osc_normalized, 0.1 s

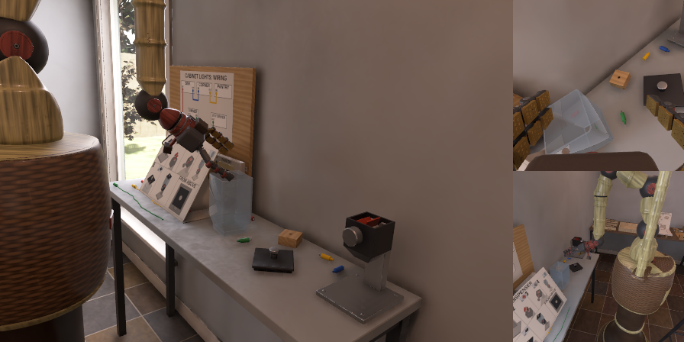R 518 151 256, 78 13 -61, -14 -92 -37, 132. Camera 282 -881 511, 28 93 -25, 96 -28 5

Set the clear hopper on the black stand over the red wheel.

[-0.108, 0.089, -0.111, -0.118, -0.011, 0.119, -1.00]
